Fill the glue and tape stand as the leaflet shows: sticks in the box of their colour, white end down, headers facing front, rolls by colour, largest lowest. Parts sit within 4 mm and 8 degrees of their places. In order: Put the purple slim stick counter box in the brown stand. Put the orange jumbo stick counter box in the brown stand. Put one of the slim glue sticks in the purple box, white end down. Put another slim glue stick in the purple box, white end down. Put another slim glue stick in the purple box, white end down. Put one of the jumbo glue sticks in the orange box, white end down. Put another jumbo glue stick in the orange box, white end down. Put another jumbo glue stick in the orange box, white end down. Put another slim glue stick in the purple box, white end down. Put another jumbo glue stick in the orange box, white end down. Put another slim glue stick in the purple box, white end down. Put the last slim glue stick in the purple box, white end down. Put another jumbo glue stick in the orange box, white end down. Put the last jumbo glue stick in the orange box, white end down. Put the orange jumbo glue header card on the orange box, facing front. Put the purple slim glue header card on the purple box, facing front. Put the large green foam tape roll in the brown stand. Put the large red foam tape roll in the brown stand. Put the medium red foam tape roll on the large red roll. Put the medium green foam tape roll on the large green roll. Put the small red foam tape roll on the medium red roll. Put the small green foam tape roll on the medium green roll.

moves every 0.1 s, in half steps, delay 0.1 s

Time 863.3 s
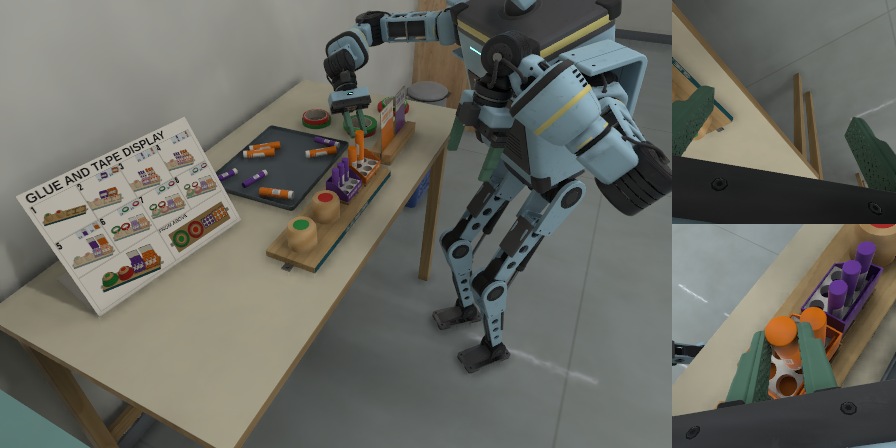C539 R513670555522565427404500471023e528634666 L564632457481598493532499405110e627621424

R494506502
R494508502
R496508500
R498508500
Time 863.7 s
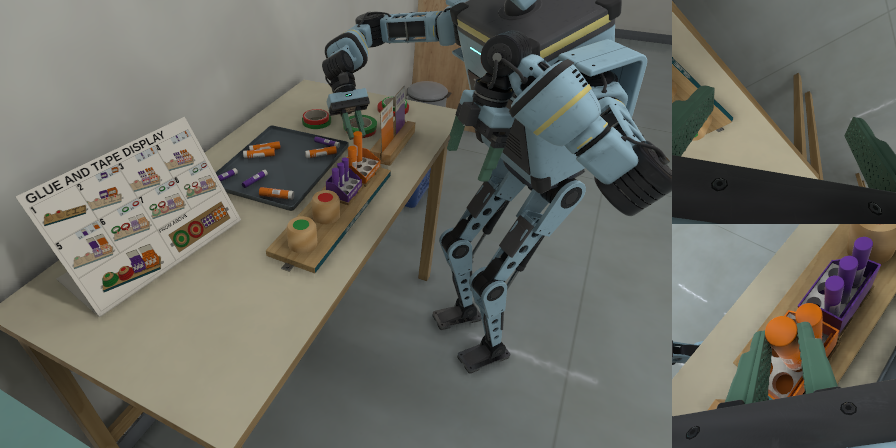C539 R512671555522565427404500471023e528635666 L564632457481598493532499405110e627621424

R500508500
R500508500
R500508500
R500510500
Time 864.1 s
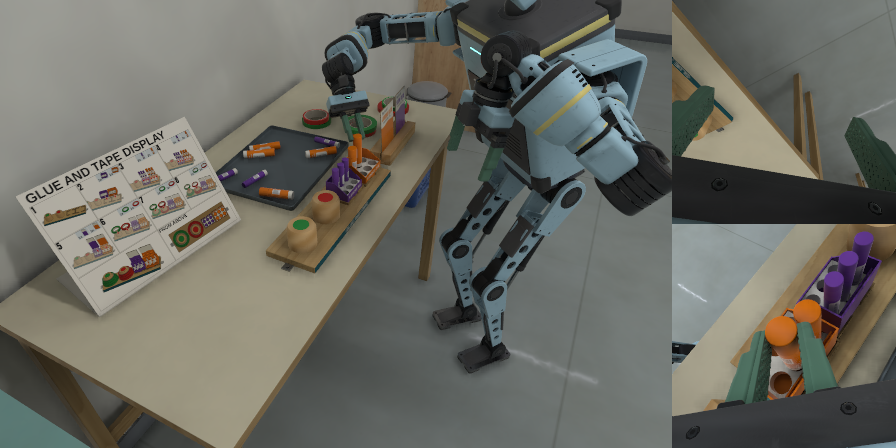C539 R512673555522565427404500471023e528636666 L564632457481598493532499405110e627621424

R500510500
hold
hold
hold
R502506500
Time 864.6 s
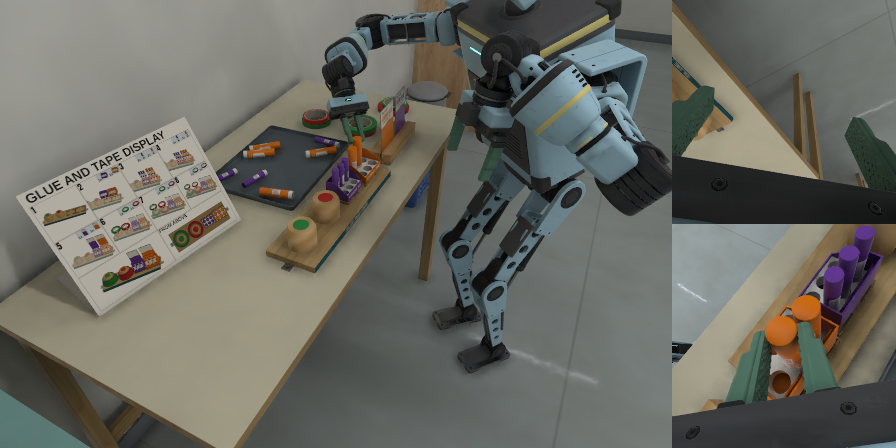C539 R512674555522565427404500471023e528637666 L564632457481598493532499405110e627621424

R502514500
R500516500
R500512500
R500508500
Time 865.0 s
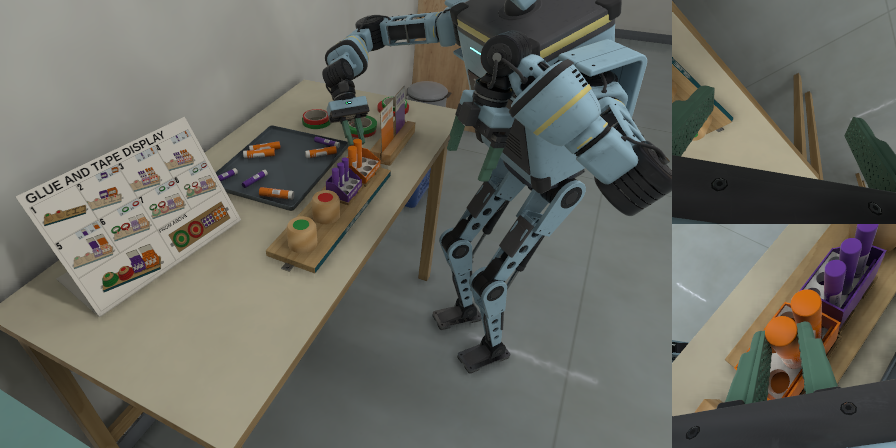C539 R512677555522565427404500471023e528638666 L564632457481598493532499405110e627621424

R500506500500500500510
R500504500500500500507
hold
hold
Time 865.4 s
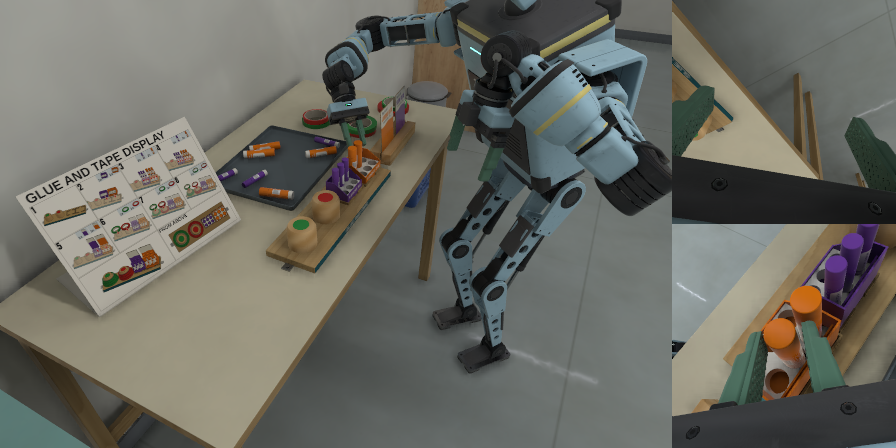C539 R512678555522565427404500471030e529638666 L564632457481598493532499405110e627621424

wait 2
R498480506e500484506
R495460514e501474512
R491452522502496508500
R489460529505490516500
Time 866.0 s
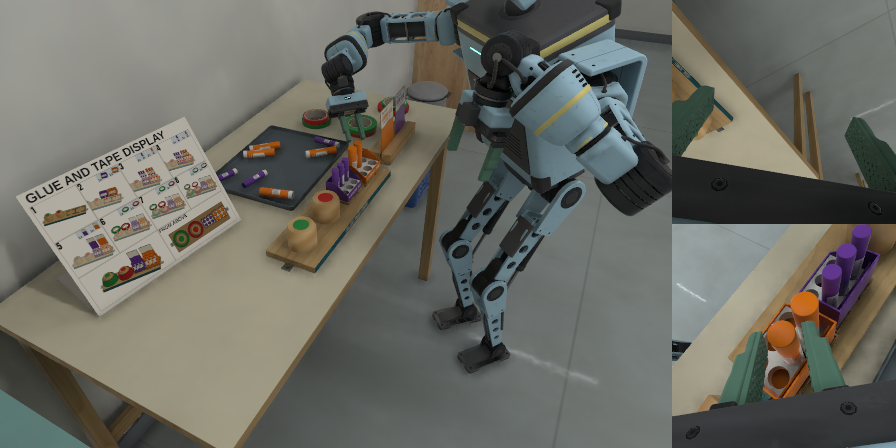C539 R511673557522565427404499470030e529635667 L564632457481598493532499405110e627621424

R485478527507484524500
R487504525509482528500
R487516523509480530500
R487518521511478529500
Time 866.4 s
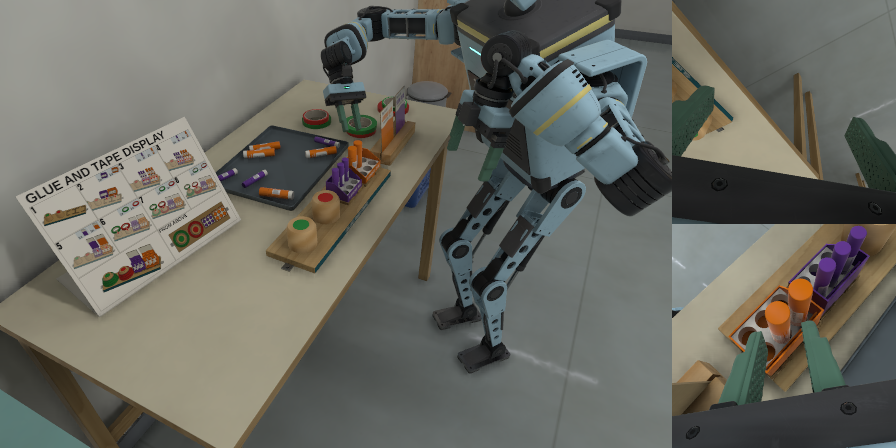C539 R509670563517573434410484459030e529631670 L564632457481598493532499405110e627621424

R487518521511478529500
R487518521511476529500
R487520521511476527500
R489518521513476527500
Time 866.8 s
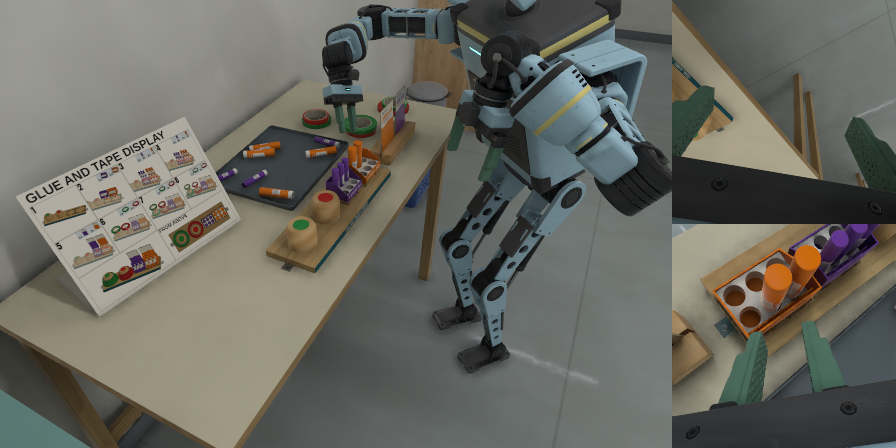C539 R506674568511581443424469442030e529630670 L564632457481598493532499405110e627621424

R489518521513476525500
R487518521513476525500
R487518521515474525500
R487516521515474523500
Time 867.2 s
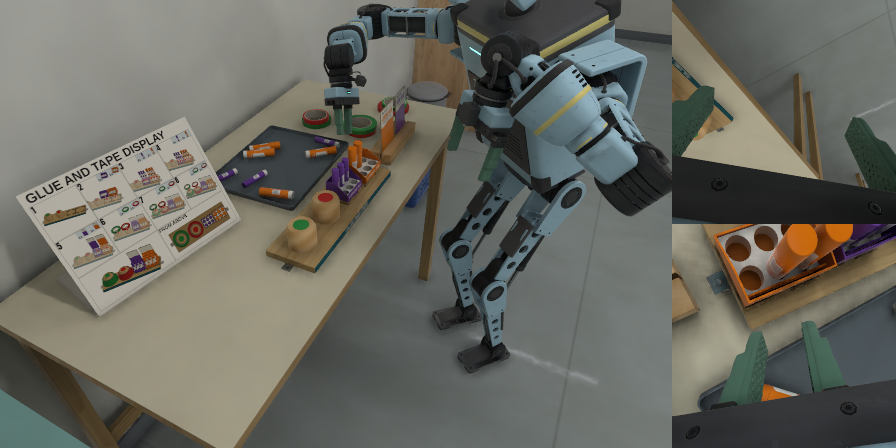C539 R503678572503588453444463426030e529629669 L564632457481598493532499405110e627621424

R489518523515474521500
R489518523517474521500e498490496
R487516521517474521500e496488494
R487516521517472521500
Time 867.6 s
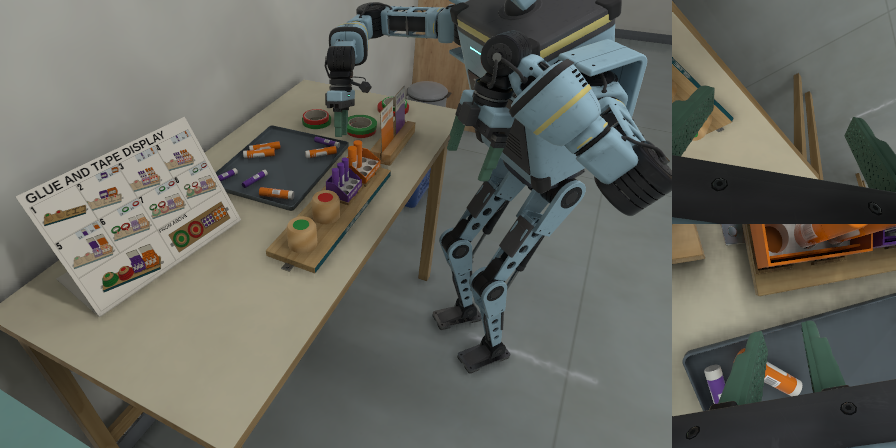C539 R501682577496593464466465413030e529628669 L564632457480598493532499405110e627621424

R489518523519472519500
R487514521517472519500
R487516521519472517500
R487516523521472517500
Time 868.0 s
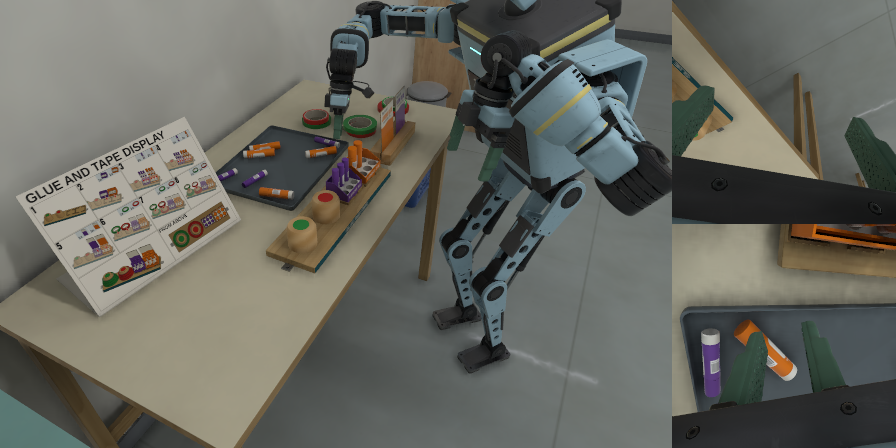C539 R498685582489596475491474404030e528627668 L564632457481598493532499405110e627621424

R487516521521472517500
R487516521519472515500
R489514521519474513500
R491512518519478511500
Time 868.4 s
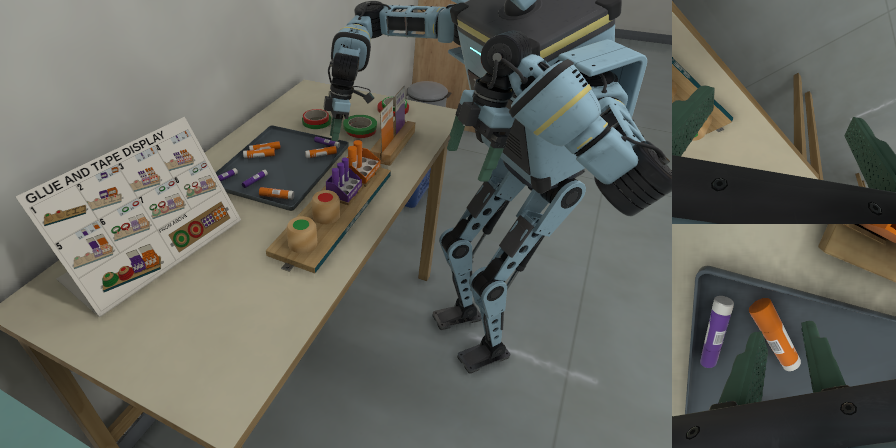C539 R495689587481597487514489402030e527627666 L564632457481598493532499405110e627621424

R493510514514484507500
R494506508510488506500
R496504504
hold
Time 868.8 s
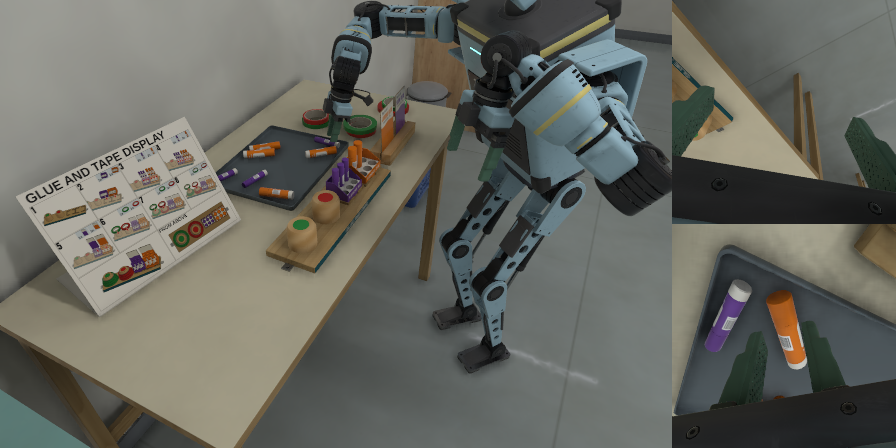C539 R494691589477597494526500404030e526627665 L564632457481598493532499405110e627621424

hold
hold
R492514498
R486528495
R486538495e495510488
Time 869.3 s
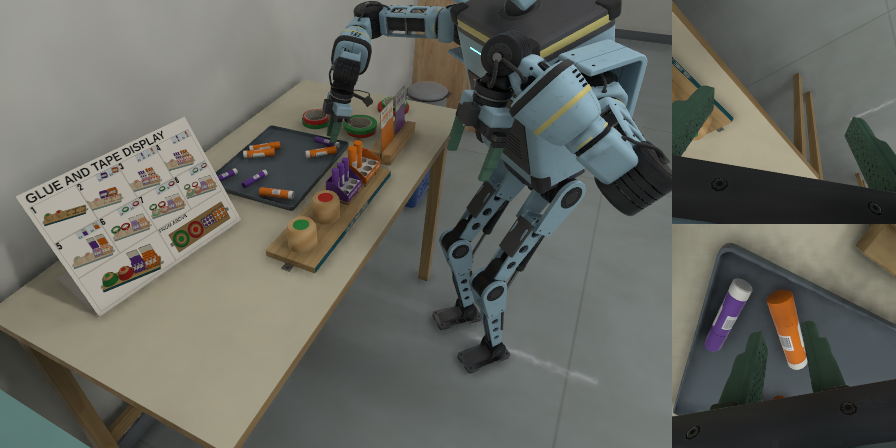C539 R493692589477597494526500403030e526627665 L564632457480598493532499405110e627621424

R490540496e496510490
R496536498
R500532500
R500516500
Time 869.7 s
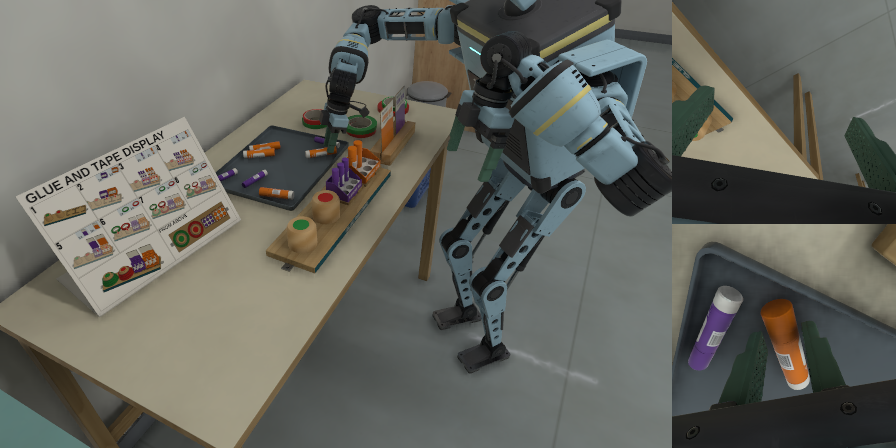C539 R491701588477597494526500403030e525630662 L564632457481598493532499405110e627621424

hold
hold
R500500500500498500496
hold
